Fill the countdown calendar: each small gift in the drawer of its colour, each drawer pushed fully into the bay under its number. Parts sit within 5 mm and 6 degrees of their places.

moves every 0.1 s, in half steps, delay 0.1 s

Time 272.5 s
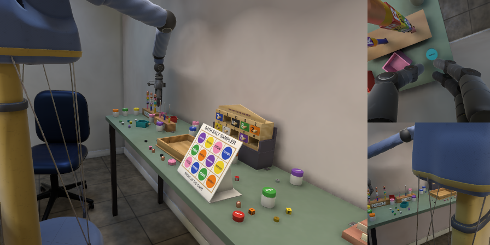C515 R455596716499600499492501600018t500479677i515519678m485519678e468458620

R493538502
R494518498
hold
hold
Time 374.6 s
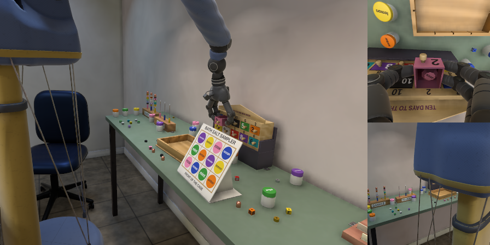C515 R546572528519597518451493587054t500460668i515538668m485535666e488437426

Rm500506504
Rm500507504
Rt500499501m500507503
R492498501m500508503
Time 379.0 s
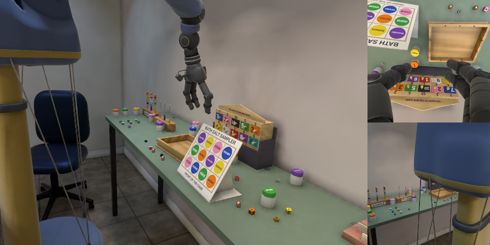C515 R518550498523597513451500587074t500451677i515548678m485547678e456423397

hold
hold
hold
hold
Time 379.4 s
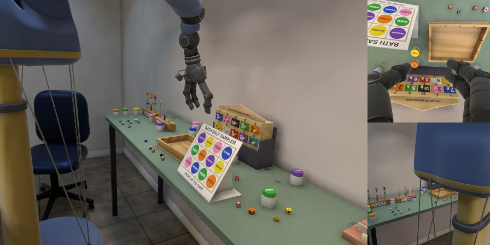C515 R518550498523597513451500587074t500451677i515548678m485547678e456423397

hold
hold
hold
hold
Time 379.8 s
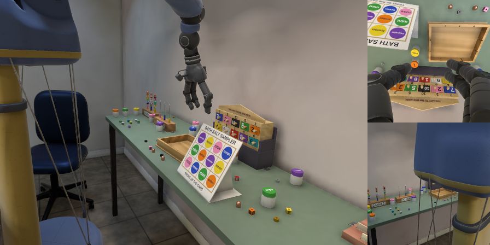C515 R518550498523597513451500587074t500451677i515548678m485547678e456423397

done
